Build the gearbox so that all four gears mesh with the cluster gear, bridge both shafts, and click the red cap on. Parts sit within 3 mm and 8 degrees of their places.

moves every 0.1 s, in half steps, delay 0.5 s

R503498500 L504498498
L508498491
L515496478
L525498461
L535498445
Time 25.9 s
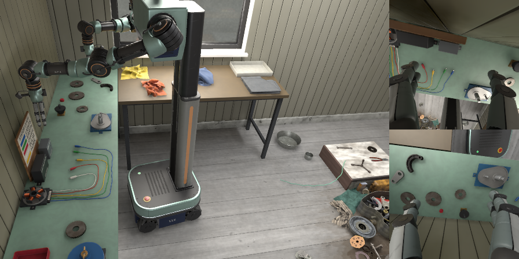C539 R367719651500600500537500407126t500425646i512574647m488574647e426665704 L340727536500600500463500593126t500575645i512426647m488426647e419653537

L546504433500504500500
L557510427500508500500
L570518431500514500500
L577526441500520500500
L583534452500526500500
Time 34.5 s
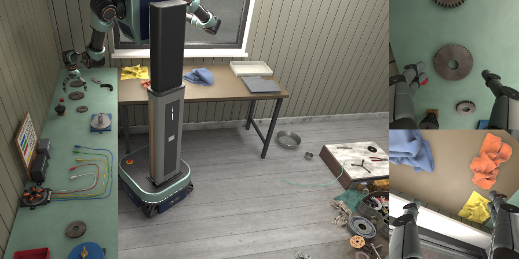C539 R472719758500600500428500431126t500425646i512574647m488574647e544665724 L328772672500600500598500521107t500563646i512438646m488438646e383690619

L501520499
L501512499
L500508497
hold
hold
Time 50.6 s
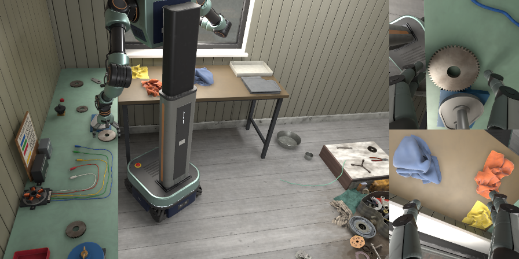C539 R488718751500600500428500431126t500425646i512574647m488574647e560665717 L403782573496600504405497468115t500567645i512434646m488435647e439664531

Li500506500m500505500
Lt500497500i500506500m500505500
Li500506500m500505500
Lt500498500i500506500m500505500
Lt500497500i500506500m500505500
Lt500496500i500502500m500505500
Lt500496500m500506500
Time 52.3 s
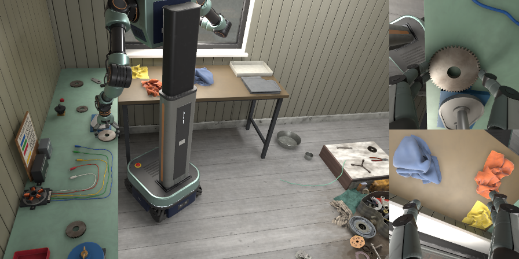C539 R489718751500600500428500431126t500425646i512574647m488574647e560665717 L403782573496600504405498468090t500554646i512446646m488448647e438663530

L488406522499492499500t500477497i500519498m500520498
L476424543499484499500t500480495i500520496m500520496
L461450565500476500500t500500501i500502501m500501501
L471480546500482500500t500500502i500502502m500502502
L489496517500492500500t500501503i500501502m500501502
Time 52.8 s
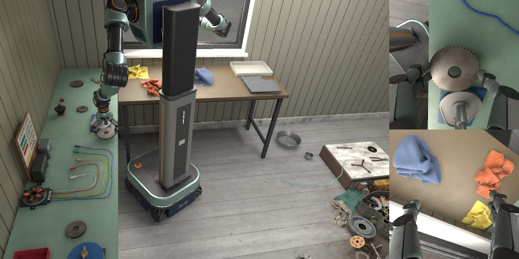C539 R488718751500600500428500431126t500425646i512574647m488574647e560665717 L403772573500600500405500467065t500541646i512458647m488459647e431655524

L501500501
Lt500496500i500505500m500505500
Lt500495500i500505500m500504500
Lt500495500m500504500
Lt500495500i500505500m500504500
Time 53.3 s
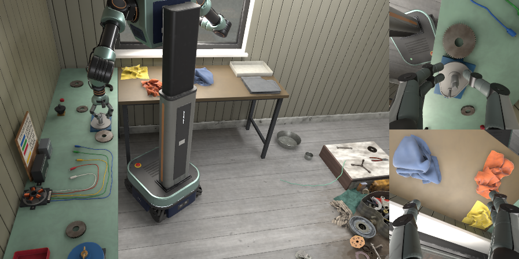C539 R488718751500600500428500431126t500425646i512574647m488574647e560665717 L396758584500600500411500455037t500527645i512472646m488473646e422655524

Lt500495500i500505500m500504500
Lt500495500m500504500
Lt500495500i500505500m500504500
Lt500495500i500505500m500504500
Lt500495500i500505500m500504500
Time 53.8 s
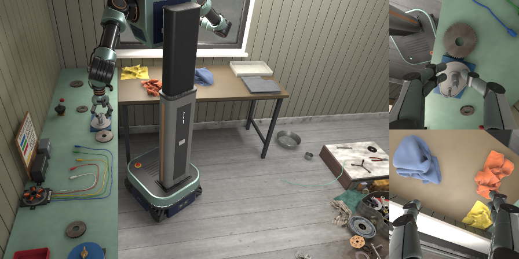C539 R488718751500600500428500431126t500425646i512574647m488574647e560665717 L397758584500600500411500454023t500520645i512479646m488480646e423655524

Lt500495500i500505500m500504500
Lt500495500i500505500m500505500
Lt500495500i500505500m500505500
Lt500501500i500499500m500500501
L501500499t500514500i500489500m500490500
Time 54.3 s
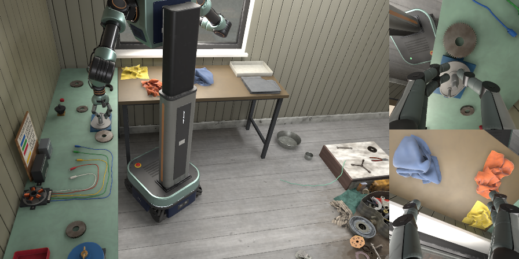C539 R488718751500600500428500431126t500425646i512574647m488574647e560665717 L397758584500600500411500454009t500512645i512486646m488486646e423655524

L501502496t500522500i500481500m500481500
L501506493501498501500t500527500i500475500m500475500
L503508491t500527500i500474500m500474500
L503508491501498501500t500527500i500472500m500472500
L503508491501498501500t500526500i500472500m500472500
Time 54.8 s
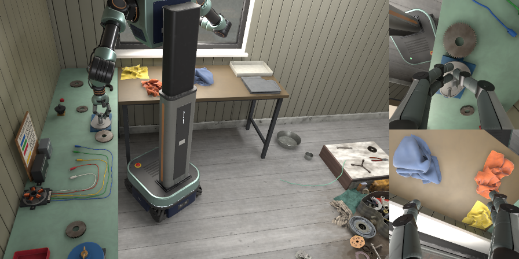C539 R488718751500600500428500431126t500425646i512574647m488574647e560665717 L397758584500600500411500454001t500508645i512490647m488490647e423655524

L504510490501498501500t500522499i500479499m500479499
L504510490503498500500i500488499m500488499
L502510489503498500500
L501508490501498501500t500502500
L503508491501498501500t500499500
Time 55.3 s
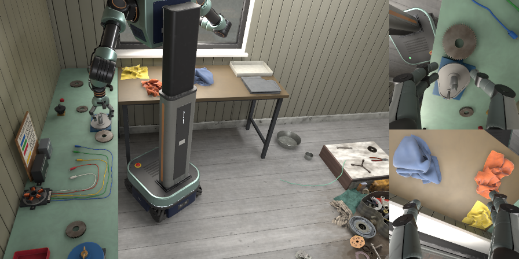C539 R488718751500600500428500431126t500425646i512574647m488574647e560665717 L397760582499600501412499453078t500548646i512453647m488453648e424655523

L503508491501498501500t500499500
L501508490501498501500
L501510490501496501500
L503510491
L503510491501498501500
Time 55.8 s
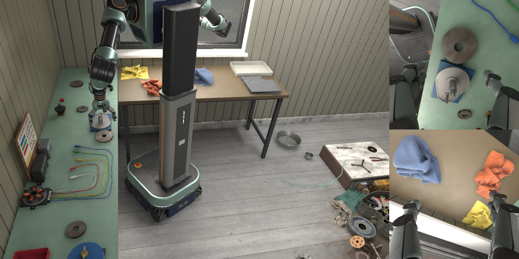C539 R488718751500600500428500431126t500425646i512574647m488574647e560665717 L398763580498600502413500451111t500566645i512437647m488437647e425654523

L501508490
L501508490501498501500
L503508491
L504510490501498501500
L504510490501498501500
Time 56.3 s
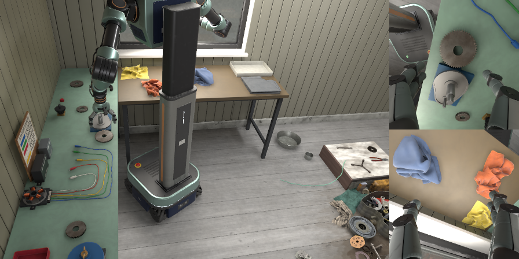C539 R488718751500600500428500431126t500425646i512574647m488574647e560665717 L398766578497600504414499449110t500564645i512437647m488437647e427654523

L503508491503498500500
L503508491503498500500
L501510490501498501500
L501510490501498501500
L501508493501498501500
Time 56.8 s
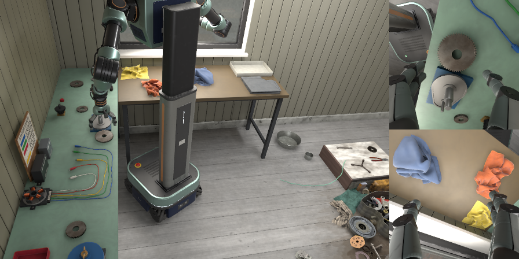C539 R488718751500600500428500431126t500425646i512574647m488574647e560665717 L399768575496600505415499448110t500564645i512437647m488437647e428654523

L503508491501498501500
L503508491501498501500
L503508491501498501500
L503510491501498501500
L503508491501498501500
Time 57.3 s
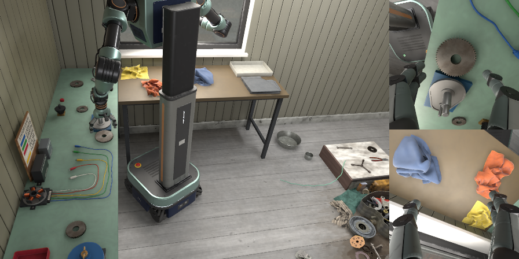C539 R488718751500600500428500431126t500425646i512574647m488574647e560665717 L399771573495600507416499446110t500564645i512437647m488437647e429654523

L501506493501498501500
hold
hold
L500506500500500497500
L497514500498500496500
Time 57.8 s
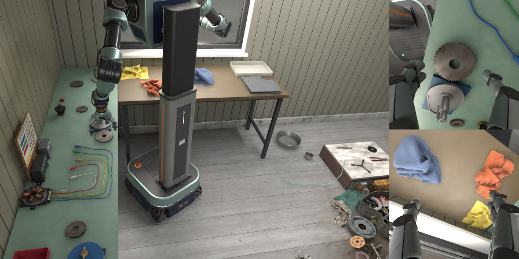C539 R488718751500600500428500431126t500425646i512574647m488574647e560665717 L400774571494599508417499445110t500564645i512437647m488437647e431654524

L497520500496500496500
L499524499496500496500
L500524500
L500520500
L500514500
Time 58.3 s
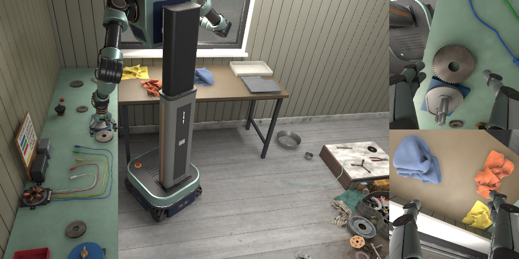C539 R488718751500600500428500431126t500425646i512574647m488574647e560665717 L400775570494600508417500444110t500564645i512437647m488437647e431656524

L499510501
hold
hold
L500502500500500500500
hold
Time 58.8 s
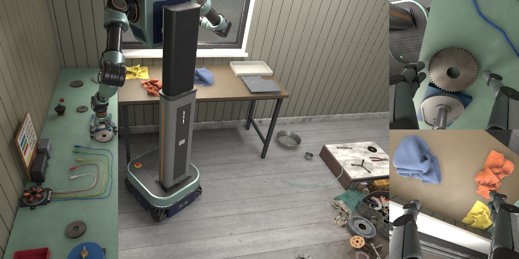C539 R488718751500600500428500431126t500425646i512574647m488574647e560665717 L400781570497600506417500444110t500564645i512437647m488437647e434661528

hold
Lt500495501i500505501m500504500
Lt500495500i500506500
Lm500504500
Lt500495500i500506500m500505500
Li500507501
Li500507501m500505500
Lt500496501i500507501m500505500
Lt500496501m500505500
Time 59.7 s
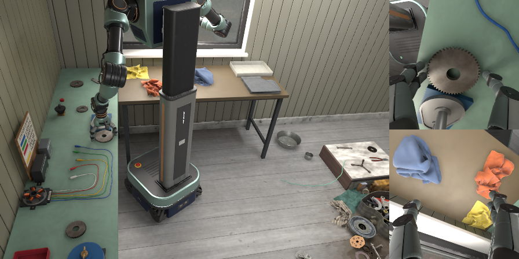C539 R489718751500600500428500431126t500425646i512574647m488574647e560665717 L400782570497600506417501444103t500562645i512440646m488442647e434662529

Lt500495500i500507501m500499500
Lt500495500m500499500
Lt500495500
Lt500496500i500502500
Lt500496500
Lt500498501
Lt500495501i500506501m500505500
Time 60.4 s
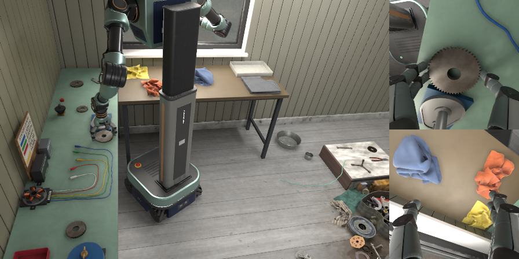C539 R489718751500600500428500431126t500425646i512574647m488574647e560665717 L400782570497600506417501444095t500557645i512443646m488446647e434662529

Lt500489501i500511502m500509501
Lt500484501i500515502m500513501
L500502497
Lt500485500m500512500
Li500511500m500513500
Lt500485499m500514500
L500500497
L499490499494500497500
L499476499488500495500
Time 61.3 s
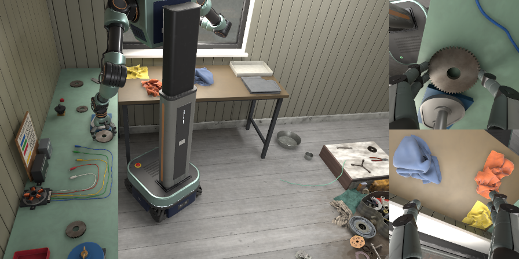C539 R489718751500600500428500431126t500425646i512574647m488574647e560665717 L400782570497600506417501444089t500553646i512447647m488447647e433662528

L497468503490500496500
L501466501
L501468501500500500500
L501476499
hold
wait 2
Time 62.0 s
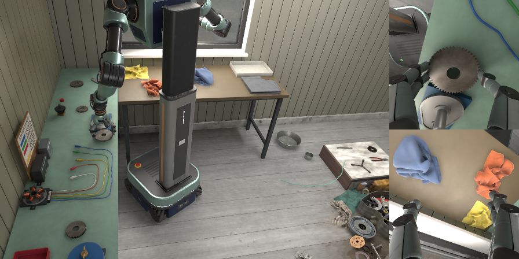C539 R488718751500600500428500431126t500425646i512574647m488574647e560665717 L399778570500600500417500444089t500553646i512447646m488447647e431660527

hold
L501494501
hold
L501496501
hold
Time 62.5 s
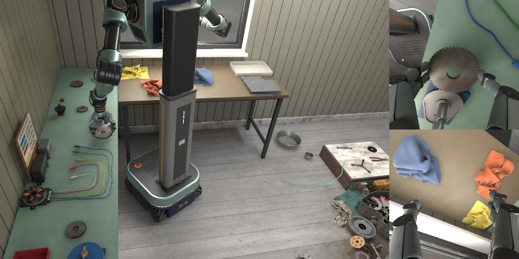C539 R488718751500600500428500431126t500425646i512574647m488574647e560665717 L399775570500600500417500444089t500553646i512447646m488447647e430658525

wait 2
L500482503
L497466506
L492452517
L488444533500498500500
L481444556500496500500
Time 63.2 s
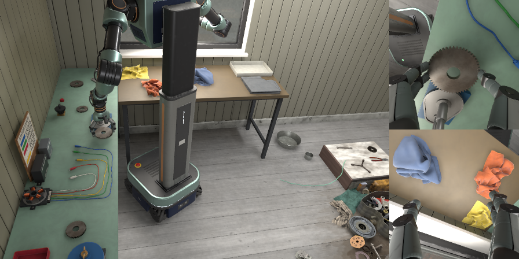C539 R488718751500600500428500431126t500425646i512574647m488574647e560665717 L400775570500600500417500444089t500553646i512447646m488447647e430658526

L474450572500496500500
L469456578500496500500
L472462575500494500500
L477476560
L483486547500498500500
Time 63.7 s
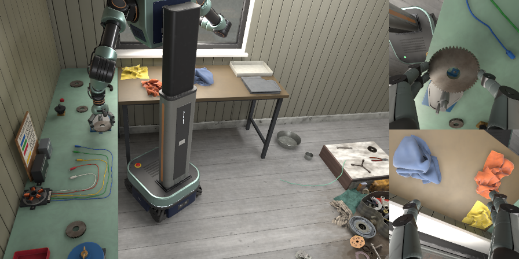C539 R488718751500600500428500431126t500425646i512574647m488574647e560665717 L397764577500600500418500443089t500553646i512447646m488447647e423654523

L490496531500498500500
L495504517
L497506509
L500504503
hold
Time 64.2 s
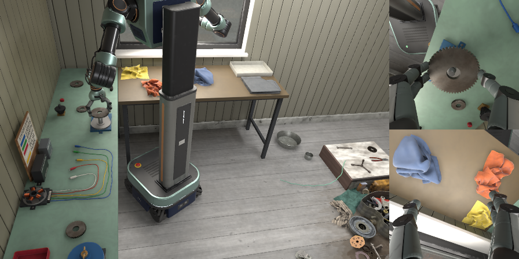C539 R488718751500600500428500431126t500425646i512574647m488574647e560665717 L389757595500600500420500440089t500553646i512447646m488447647e423666531

L501496499
hold
hold
hold
hold
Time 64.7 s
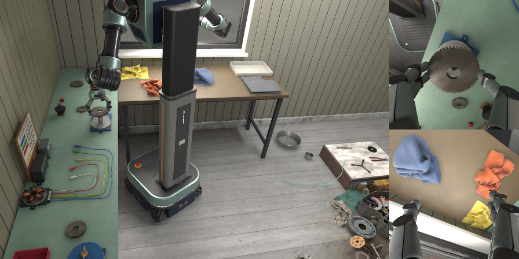C539 R488718751500600500428500431126t500425646i512574647m488574647e560665717 L388759597500600500421500439089t500553646i512447646m488447647e425670534

L501494499
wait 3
L500504500
L499514499
L499518499
L500520500
L501522501
L501524499
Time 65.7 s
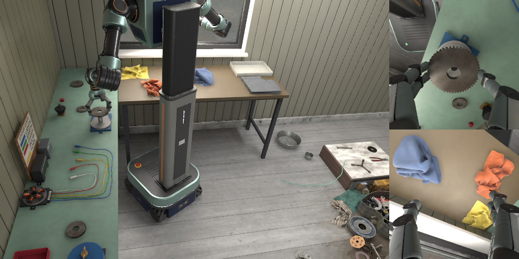C539 R488718751500600500428500431126t500425646i512574647m488574647e560665717 L388760597500600500420500439089t500553646i512447646m488447647e426670535

L501524499
L500524500
L501526501
L501528499
L501524499
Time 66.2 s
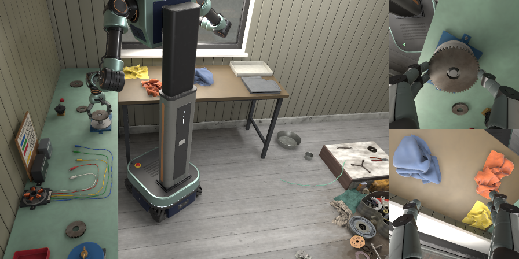C539 R488718751500600500428500431126t500425646i512574647m488574647e560665717 L388767597500600500421500439089t500553646i512447646m488447647e429674539

L501518499
L503508500
L500502500
hold
hold
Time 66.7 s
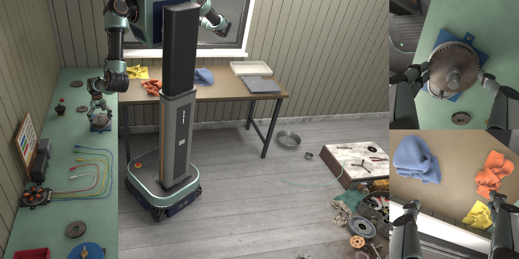C539 R488718751500600500428500431126t500425646i512574647m488574647e560665717 L388776597500600500420500439089t500553646i512447646m488447647e432678544

L501504499t500488500i500507500m500510500
Lt500496500i500502500m500503500
L501502499t500501500i500499500m500499500
L501498499t500502500i500498500m500498500
L501488499t500503500i500496500m500496500
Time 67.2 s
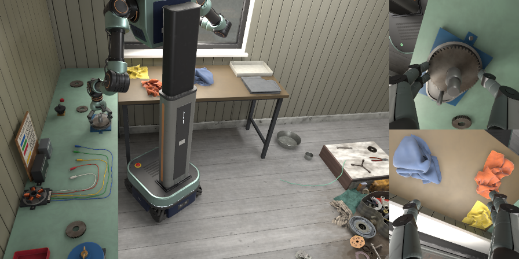C539 R488718751500600500428500431126t500425646i512574647m488574647e560665717 L388777597501600501420501439089t500553646i512447646m488447647e432679544

L501478499t500504500i500495500m500496500
L501470499t500505500m500496500
L500468497500500500500t500503500
L499472499
L500480500
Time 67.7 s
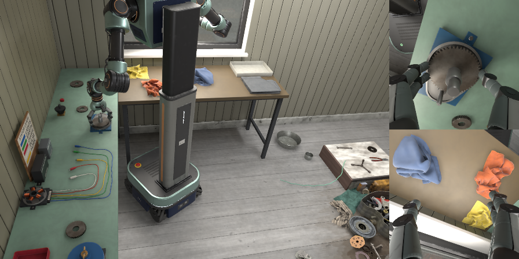C539 R488719751500600500428500431126t500425646i512574647m488574647e560665717 L388776597501600500420500439094t500556645i512445646m488445646e432678544

L501486499
L501490499
hold
hold
hold
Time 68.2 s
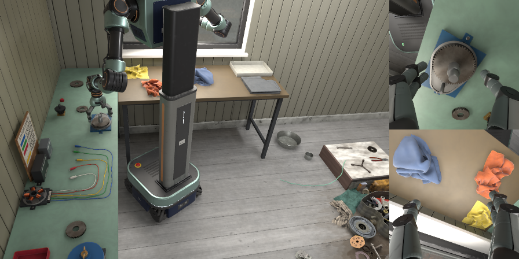C539 R488718751500600500428500431126t500425646i512574647m488574647e560665717 L388769597500600500420500439101t500560645i512442646m488442646e430675540

B501499496
B504495485
B509489469
B513484453
B516480442
B518478435
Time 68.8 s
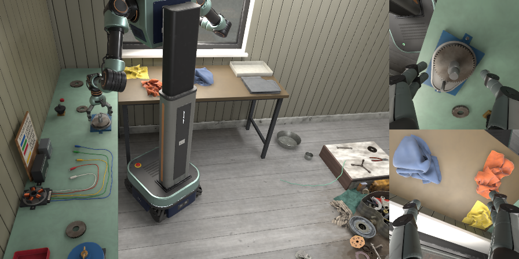C539 R489718751500600500427500431126t500425646i512574647m488574647e560665717 L388768598500600500420500440101t500560645i512442646m488442646e429675540

B519476432
B518477434
B516479438
B513484450
B510488463
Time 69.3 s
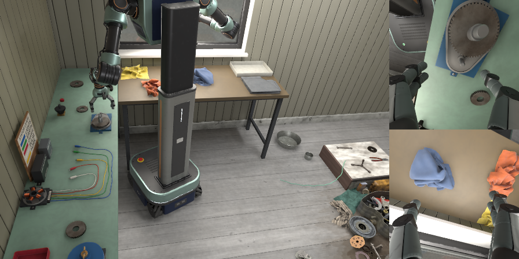C539 R514718759500600500416500445126t500425646i512574647m488574647e578665712 L387768626500600500411500455101t500560645i512442646m488442646e417675561

B505493479
B504498489
B509503483
B519505467
B528505450
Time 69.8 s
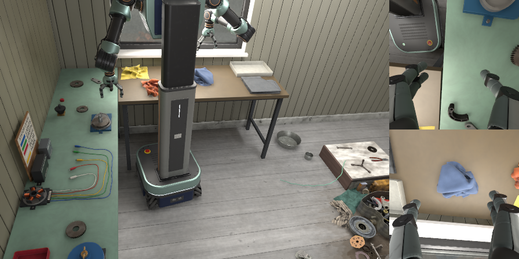C539 R544719762500600500407499464126t500425646i512574647m488574647e597665703 L393768658500600499403500474101t500560645i512442646m488442646e409675588

B532505444
B531505446
B525504456
B516503472
hold
